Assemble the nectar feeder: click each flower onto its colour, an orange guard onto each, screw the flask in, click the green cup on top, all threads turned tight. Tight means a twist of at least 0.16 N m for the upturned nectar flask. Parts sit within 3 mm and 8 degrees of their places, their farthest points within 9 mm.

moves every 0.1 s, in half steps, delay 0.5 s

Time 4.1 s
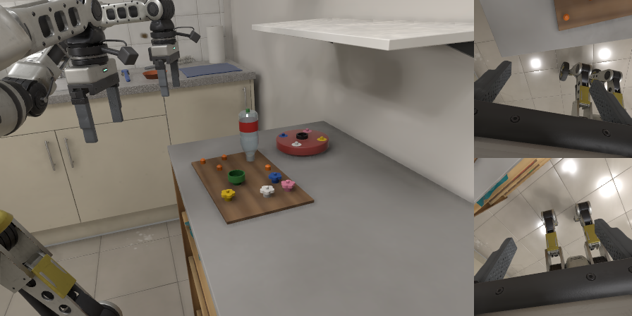C524 R431559415500600500492500400110e419515345 L447560503500600500492500400110e379511526

hold
R500496500 L500494500
R500482500e500482500 L500482500e500482500
R500466500e500464500 L500466500e500464500
R500454500e500456500 L500454500e500456500
R500448500e499454502 L500448500e499454497
R500450500e499456502 L500450500e499456497
R500458500e500460500 L500458500e500460500
R500462500e500460500 L500464500e500462500
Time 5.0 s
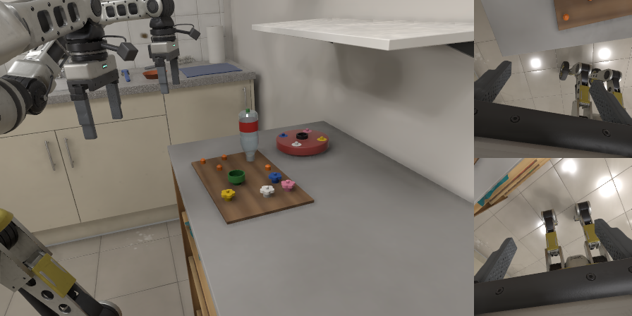C524 R431555415500600500492500400110e419511345 L447556503500600500492500400110e379507526

R500464500e500460500 L500464500e500462500
R500472500e503464499 L500470500e501464503
R500486500e504478498 Le500478504
L500500500
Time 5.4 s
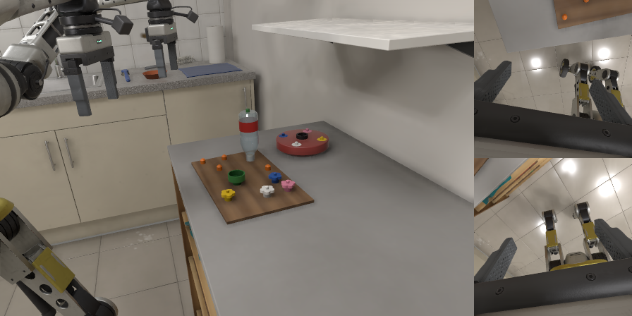C524 R431544415500600500492500400110e418501345 L447545503500600500492500400110e379497526

hold
hold
hold
hold
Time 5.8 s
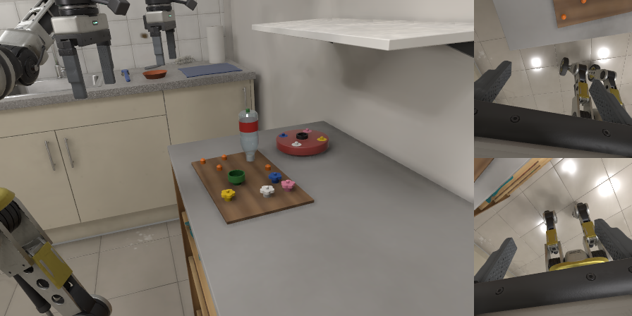C524 R431538415500600500492500400110e419494345 L447539503500600500492500400110e379490526

B501500505
B504500513
B507500524
L501500503 B511500534
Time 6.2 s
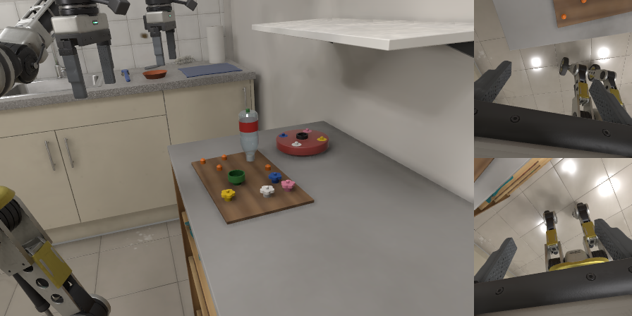C524 R431538415500600500492500400110e419494345 L447540503500600500492500400110e379490526

R501500503 L499500502 B513501544
L499500502 B516501552
B518501559
B520501566
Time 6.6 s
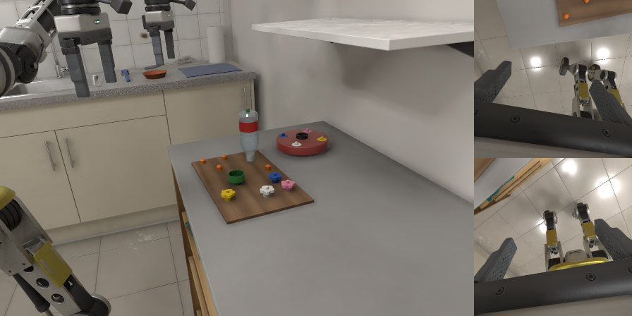C524 R432538418500600500496500400110e423494347 L445540507500600500496500400110e376490527

R500500500 L500500500 B521501571
B522502575
B523502578
B523502579
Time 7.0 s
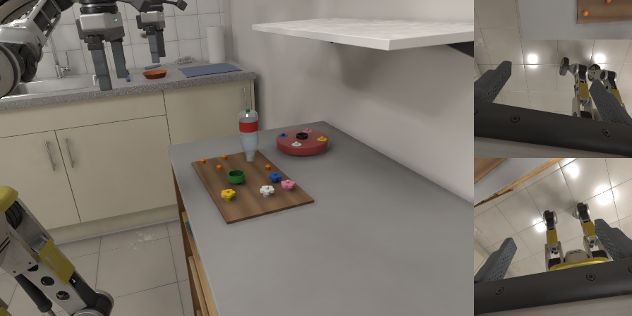C524 R437538432500600500511500401110e438494360 L436540521500600500511500401110e364490531

B523501579
B523501577
B522502574
B521502570
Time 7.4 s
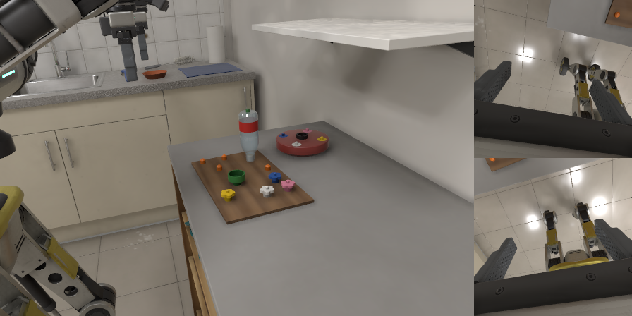C524 R439538452500600500533500406110e457494383 L418540539500600500533500406110e346490532

B519501564
B517501557
B515501550
B512500542
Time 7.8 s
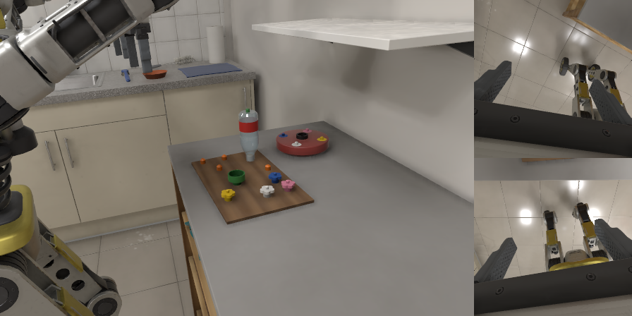C524 R437538473500600500554500416110e470494410 L396540553500600500554500416110e328490529

B509500532
L501498498 B507500521
R501500498 L503500499 B504500511
R503500499
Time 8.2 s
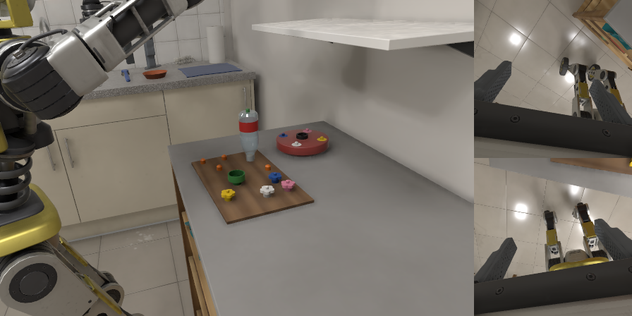C524 R432538489500600500569500427110e476494433 L377540559500600500569500427110e314490524

hold
hold
hold
hold
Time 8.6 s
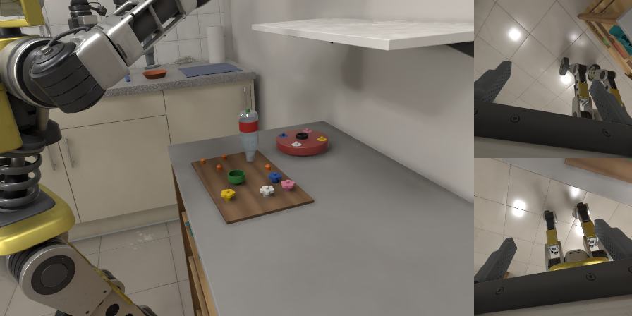C524 R429538495500600500574500432110e478494442 L370540561500600500574500432110e310490522

R511504502501500498460
R523508505504500498460
R541516509505498496460
R557524514509498494460
R575530519513496491460
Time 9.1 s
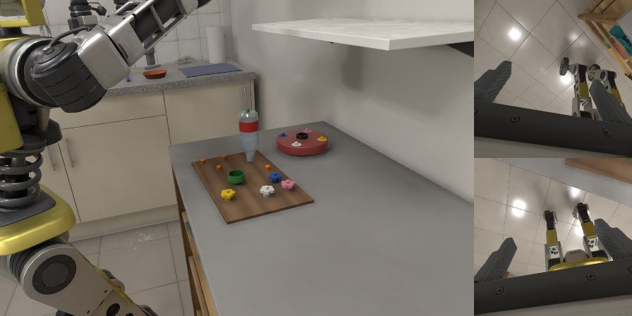C524 R430538494500600500574500432110e478494441 L370540561500600500574500432110e310490522

R591534521514496490467
R598538524514496490500
R601540523515496488500
R601540523515496488500
